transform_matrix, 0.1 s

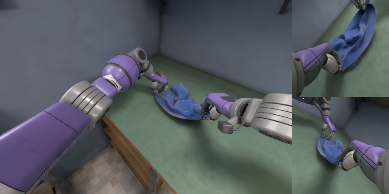R 479 -180 83, 21 3 -98, 97 14 21, 0, tips 15 42 123, 21 55 125, 4 52 124, -12 50 122. L 664 -20 13, 0 -2 -100, -15 99 -2, 0, tips 16 -44 121, 21 -54 123, 4 -57 124, -12 -54 122. Base. Head 5 42. Camera 196 7 411, 74 7 -67, 9 -100 0
right matrix: -0.141 0.968 0.210 0.479 0.990 0.137 0.034 -0.180 0.004 0.212 -0.977 0.083; gripper: 0.000; thumb: 0.015 0.042 0.123; index: 0.021 0.055 0.125; middle: 0.004 0.052 0.124; ring: -0.012 0.050 0.122
left matrix: -0.988 -0.153 0.005 0.664 -0.153 0.988 -0.021 -0.020 -0.001 -0.022 -1.000 0.013; gripper: 0.000; thumb: 0.016 -0.044 0.121; index: 0.021 -0.054 0.123; middle: 0.004 -0.057 0.124; ring: -0.012 -0.054 0.122
base: 0.000 0.000 0.000
head: 0.088 0.734

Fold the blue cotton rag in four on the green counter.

right matrix: -0.141 0.968 0.209 0.479 0.990 0.137 0.034 -0.180 0.004 0.212 -0.977 0.082; thumb: 0.016 0.055 0.118; index: 0.020 0.046 0.122; middle: 0.004 0.051 0.123; ring: -0.012 0.049 0.122
left matrix: -0.988 -0.155 -0.001 0.663 -0.155 0.988 -0.018 -0.019 0.003 -0.018 -1.000 0.008; thumb: 0.017 -0.050 0.119; index: 0.021 -0.049 0.122; middle: 0.004 -0.053 0.123; ring: -0.012 -0.053 0.122
